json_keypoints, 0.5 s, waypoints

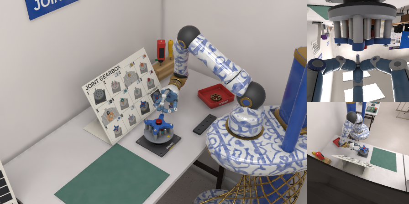R 385 -163 139, 57 81 -13, -67 55 51, 3, tips 0 -13 133, 11 7 133, -3 2 131. Base. Camera 662 1025 1148, -16 -77 -62, -98 20 0
{"arm": {"points": [316.9, -260.5, 154.6, 392.7, -169.4, 132.7, 377.1, -156.6, 144.6], "thumb": [0.0, -12.5, 132.8], "index": [10.6, 6.7, 132.8], "middle": [-3.4, 2.3, 130.8]}, "base": [0.0, 0.0, 0.000]}

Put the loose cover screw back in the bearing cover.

{"arm": {"points": [315.9, -258.8, 148.7, 391.2, -167.3, 126.9, 377.1, -155.5, 137.7], "thumb": [0.0, -10.8, 130.8], "index": [8.3, 3.7, 130.7], "middle": [-3.0, 2.6, 130.6]}, "base": [0.0, -0.2, 0.001]}
